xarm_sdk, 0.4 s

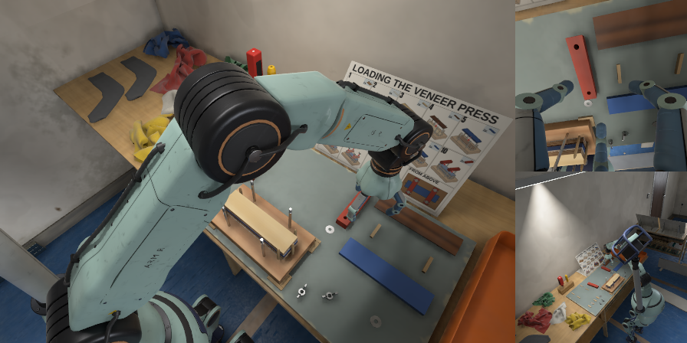R 512 -218 122, -2 -1 -100, -68 -74 1, 91, tips 0 -53 147, 46 27 146, -46 27 147. Base. Camera 91 -270 741, 43 43 -79, 64 -76 -7
arm.set_servo_cartesian([512.0, -217.7, 121.8, 179.2, 0.5, -42.6])
arm.set_gripper_position(542)
arm.move_thumb(0.0, -53.5, 146.7)
arm.move_index(46.0, 26.6, 146.4)
arm.move_middle(-46.0, 26.7, 146.6)
base.move(0.0, 0.0, 0.0)

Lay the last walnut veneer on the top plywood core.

arm.set_servo_cartesian([561.0, -278.4, 87.5, 179.2, -0.4, -78.7])
arm.set_gripper_position(538)
arm.move_thumb(0.0, -53.5, 146.6)
arm.move_index(46.1, 27.1, 146.5)
arm.move_middle(-46.1, 26.6, 146.6)
base.move(-0.1, -0.1, 0.0)
